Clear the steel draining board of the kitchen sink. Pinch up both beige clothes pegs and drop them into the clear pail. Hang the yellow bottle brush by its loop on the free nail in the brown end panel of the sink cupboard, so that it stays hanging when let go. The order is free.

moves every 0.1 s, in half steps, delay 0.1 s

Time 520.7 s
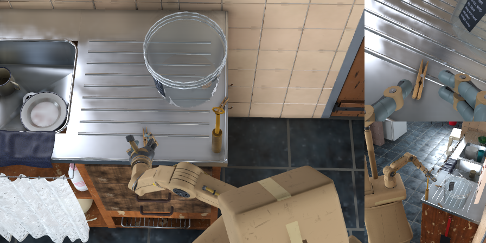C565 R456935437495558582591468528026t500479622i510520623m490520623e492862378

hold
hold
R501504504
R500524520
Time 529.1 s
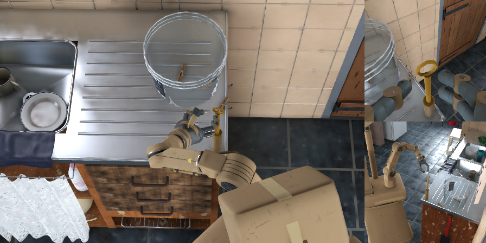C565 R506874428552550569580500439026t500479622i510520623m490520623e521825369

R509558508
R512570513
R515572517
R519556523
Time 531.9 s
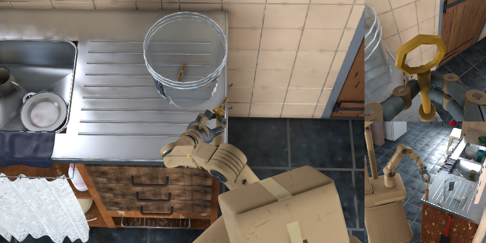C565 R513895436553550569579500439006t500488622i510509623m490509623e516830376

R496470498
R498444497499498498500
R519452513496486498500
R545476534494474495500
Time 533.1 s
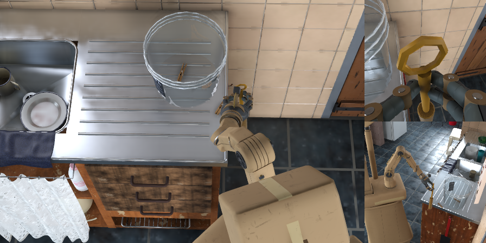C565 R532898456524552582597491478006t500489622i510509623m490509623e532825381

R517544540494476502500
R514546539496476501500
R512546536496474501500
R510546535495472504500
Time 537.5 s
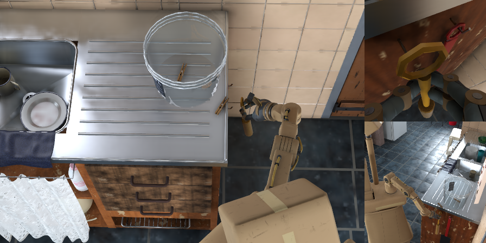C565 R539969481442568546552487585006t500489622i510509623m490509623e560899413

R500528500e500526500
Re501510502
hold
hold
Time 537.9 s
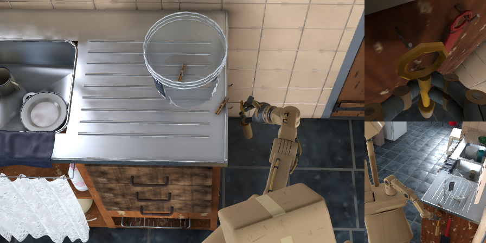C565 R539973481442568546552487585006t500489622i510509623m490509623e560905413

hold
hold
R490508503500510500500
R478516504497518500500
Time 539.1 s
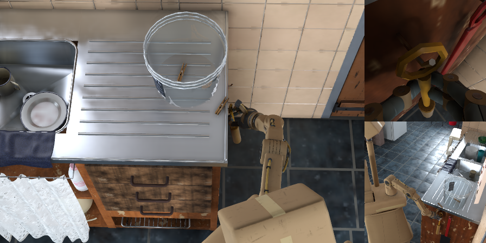C565 R529983482447567552564491576006t500489622i510509623m490509623e553908414

R493514500500500510500
R496508501500500507500
R498504501
hold
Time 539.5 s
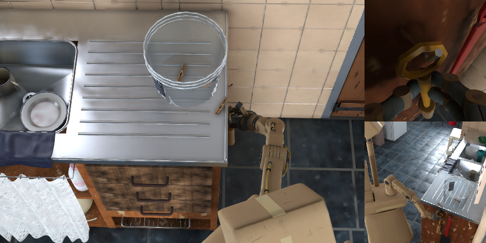C565 R528986482442563552564496576006t500489622i510509623m490509623e554915413

hold
R500502500t500505498i500496498m500497499
R498504501t500501500i500499500m500499500
Rt500499500i500501500m500501500
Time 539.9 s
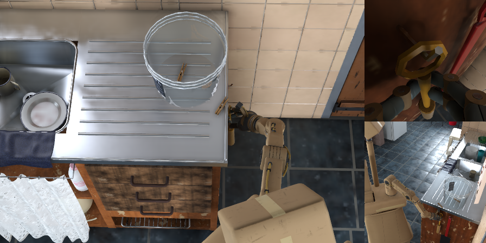C565 R528986482442562552565496576006t500488622i510509623m490509623e554915413

Rt500498500i500502500m500502500
Rt500498500i500502500m500503500
Rt500497500i500503500m500503500
Rt500492500i500509500m500509500
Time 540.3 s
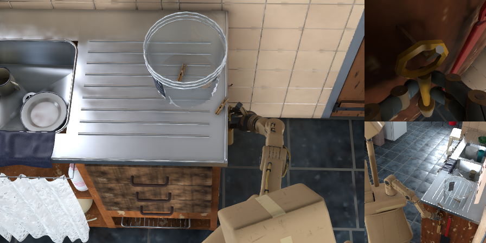C565 R528986482442563552565496576011t500486622i510511623m490511623e554916413

R503500498t500494500
R515496487
R528490474
R540482466t500499500
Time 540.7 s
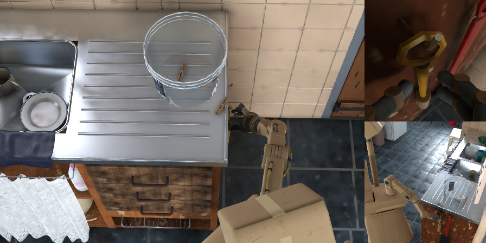C565 R530985480442562553565496576025t500480622i510519623m490519623e555914413

R544474462500502500500m500501500
R542460466501512502500
R535446474504524505500
R524438485506532501500
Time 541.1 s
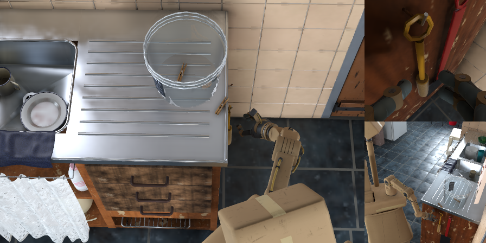C565 R540978473446561558570495571026t500479622i510520623m490520623e561901413

R514436495506534498500
R504436499506532495500
R498438501506532491500
R492440503506534491500
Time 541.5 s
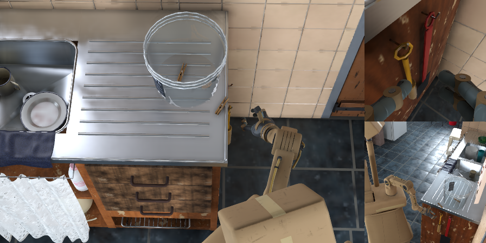C565 R543963472464559572586490551027t500479622i510520623m490520623e559883411

R487442502506532491500
R481448501506530491500
R477454499506530491500
R473460497504528492500
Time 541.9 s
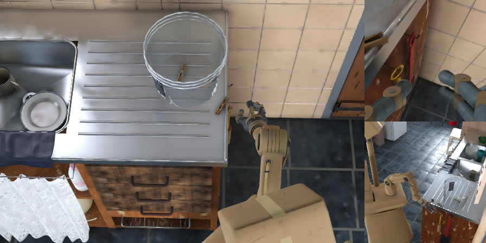C565 R540951472487558581594482528027t500479622i510520623m490520623e548870406

R468468496504526492500
R464474494505524494500
R461478494505522494500
R458482491504522495500
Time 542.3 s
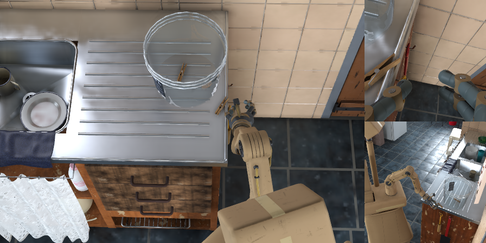C565 R533944470506555583597476509027t500479622i510520623m490520623e536864402

R456486490504522495500
R455488489504520492500
R452488485504520492500
R452486485505520494500
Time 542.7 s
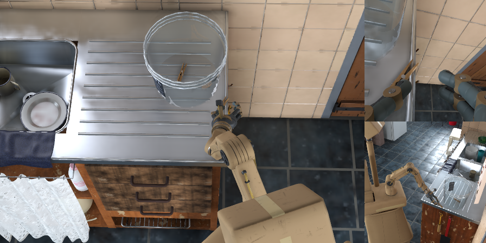C565 R523940467522552583595470493027t500479622i510520623m490520623e524864398

R455488486504520495500
R463490487501516494500
R475494489499512496500
R488498494
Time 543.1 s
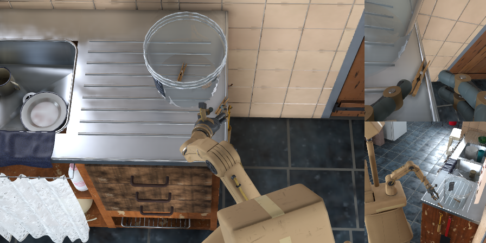C565 R514938464536549580592466480027t500479622i510520623m490520623e515867394

hold
hold
hold
hold
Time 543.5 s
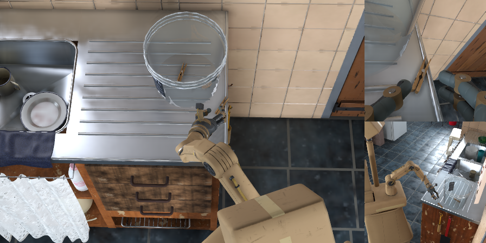C565 R513937463537549579591466478027t500479622i510520623m490520623e513868394

R502500503
hold
hold
R501502502
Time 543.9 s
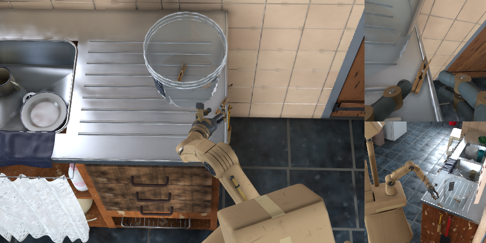C565 R513937464537549579591466478027t500479622i510520623m490520623e513868394

hold
hold
R511518522
R519538543500502500500
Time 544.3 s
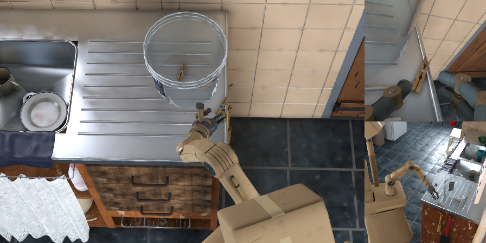C565 R513938464537548579591466479027t500479622i510520623m490520623e513868394

R522546546
R518546539
R512540526
R506528515501500502500
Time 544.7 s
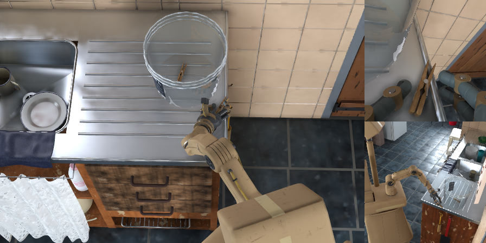C565 R517948473538548579591465477027t500479622i510520623m490520623e514877401

R505514506
R504512502
Rt500497501
hold
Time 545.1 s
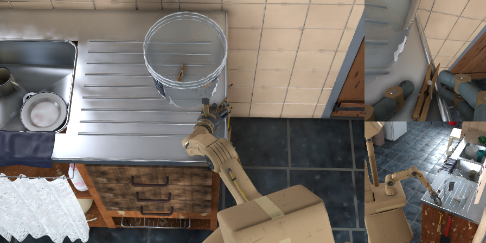C565 R517950474537548580591467477024t500482621i510520623m490520623e514880403

Rt500499502i500497500m500497500
Rt500502501i500495500m500495500
Rt500502501i500495500
Rt500503501i500495500m500495500
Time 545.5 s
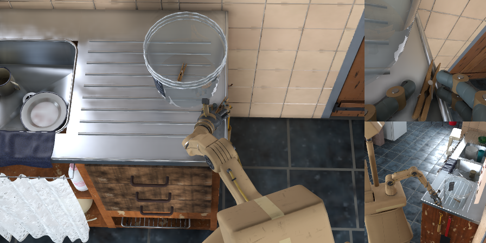C565 R517950474537548580592467477019t500484621i510517623m490517623e514880403

Rt500502501i500495500m500495500
Rt500502501i500495500m500495500
Rt500502501i500495500m500495500
Rt500502501i500495500m500495500
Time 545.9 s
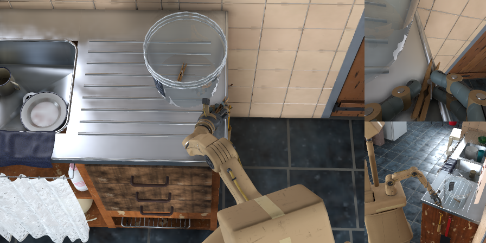C565 R517950474537548579591467477009t500489621i510512623m490512623e514880403

Rt500497501i500495500m500499500
Ri500495500
Ri500495500m500500499
Rt500504499i500498498m500495498
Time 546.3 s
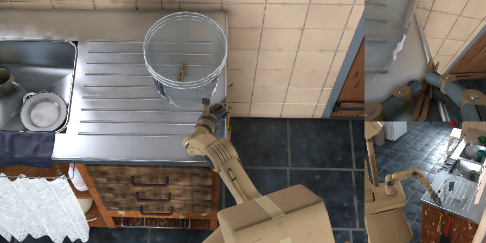C565 R518950474538548579591466477005t500489621i510506623m490512623e514880403

Rt500508497i500495497m500492497
Rt500512496i500494496m500488496
Rt500510496
Rt500508497
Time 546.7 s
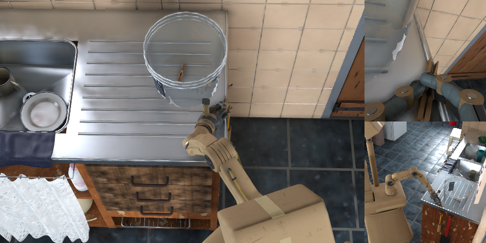C565 R518950474538548579591466477000t500493621i510501620m490512623e514881403

hold
hold
R500474497
R498444491
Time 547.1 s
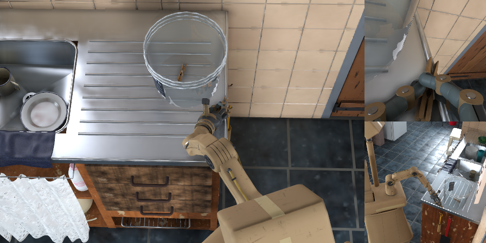C565 R518950474538548579591466477000t500493621i510501620m490512624e514881403

R502420479498502507500t500506497m500487495
R508408470497502512500t500507496i500497499m500486494
R510404470499500516500
R509402476501498514500
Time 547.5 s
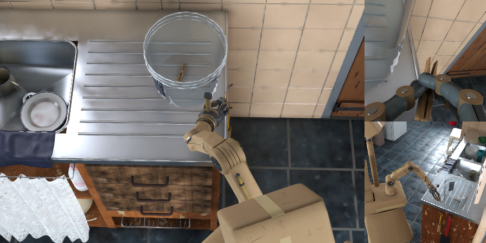C565 R518931469534552578593472478000t500493621i510500620m490512624e518866395

R506402481503496515500t500508497
R505400486506494515500
R499400496508492514500
R490404507509488513500
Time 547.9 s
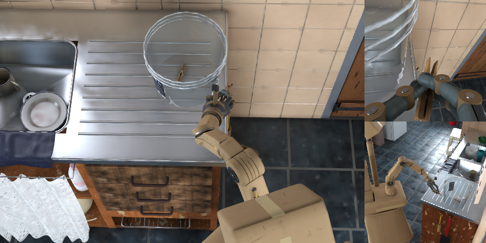C565 R519909464524552582597484481000t500492621i510500620m490512624e528851382

R477414527510486510500
R463428547510484507500
R449456565510482503500
R440484577508480501500
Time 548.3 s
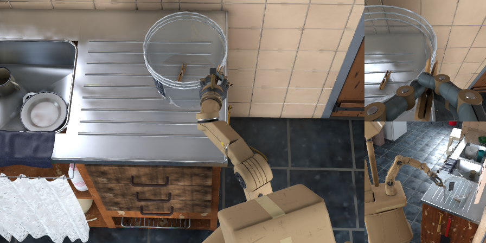C565 R512891471511548587599492492000t500492621i510500620m490512624e532848377

R439506579507482500500
R444518576507484500500
R453524564506486501500
R465522550504488499500
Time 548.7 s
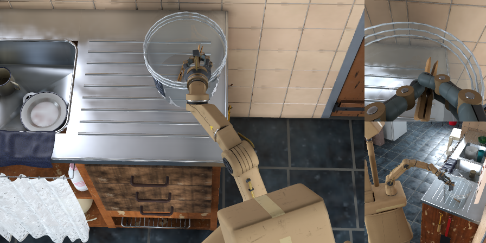C565 R499893488500544590600491504000t500492621i510500620m490512624e525857390

R481512529
R494506509
Rt500506497i500499499m500487495
Rt500502499i500502501m500490497
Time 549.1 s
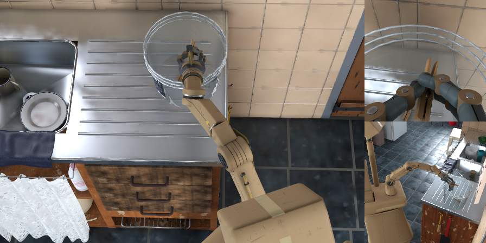C565 R495895493497543590599491508000t500492621i510500620m490512624e523863396

Rt500501500m500493498
Rt500501500i500500501m500498499
R501502502t500501500i500499500m500501500
R501504502t500500499i500500499m500502500
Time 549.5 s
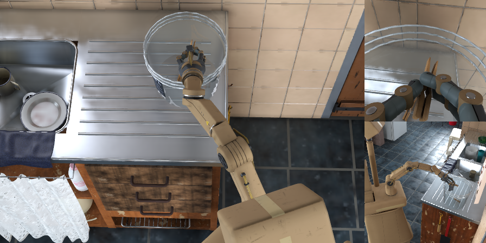C565 R495895493497543590599491508002t500490622i510501621m490512624e523863396

Rt500499499i500502499m500502499
R501502502t500498499i500503499m500502499
R501498502t500494500i500509501m500505499
R505478494501500502500t500488501i500517502m500510500
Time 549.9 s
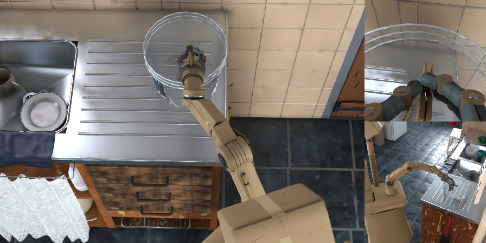C565 R495895493497543590599491508005t500489621i510503620m490515623e523863396

R513456483505500504500t500488501i500518503
R518440474507500502500i500514502
R522432466507500502500m500502500
R523436463506500505500t500498500
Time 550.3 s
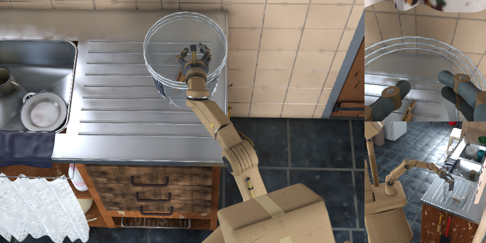C565 R498884488496539592599492508030t500477622i510520623m490523623e525858391

R523442463506500505500i500502500
R520452470504500502500
R516466478503500500500
R509484488
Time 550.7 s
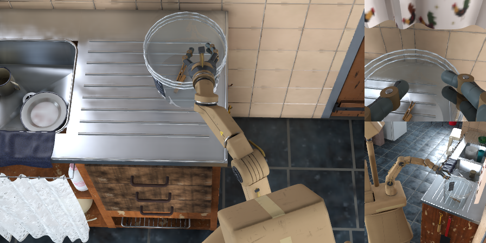C565 R502872480494535594600495508033t500476622i510523623m490524623e531850382

hold
hold
hold
hold
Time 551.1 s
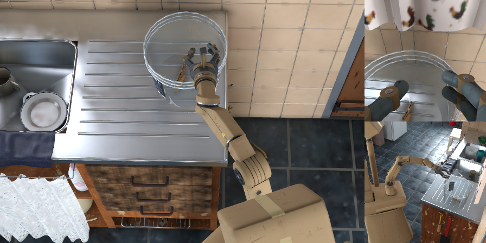C565 R503871479495535594600495508033t500476622i510523623m490524623e532849380

hold
hold
hold
hold
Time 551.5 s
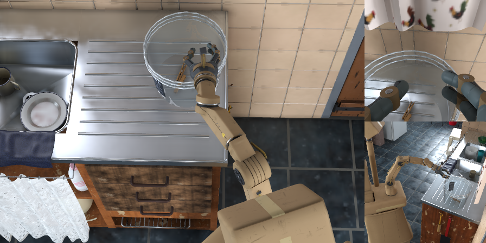C565 R503871479495535594600495508033t500476622i510523623m490524623e532849380

hold
hold
hold
hold
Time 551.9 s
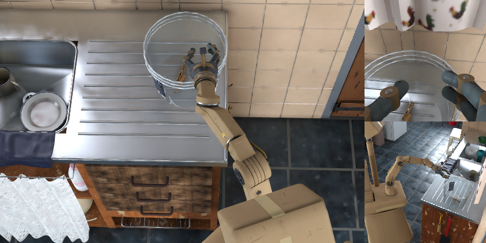C565 R503871479495535594600495508033t500476622i510523623m490524623e532849380

hold
hold
hold
hold
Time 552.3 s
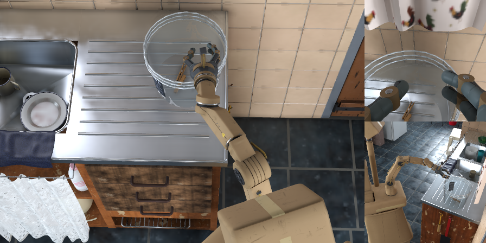C565 R503871479495535594600495508033t500476622i510523623m490524623e532849380

done
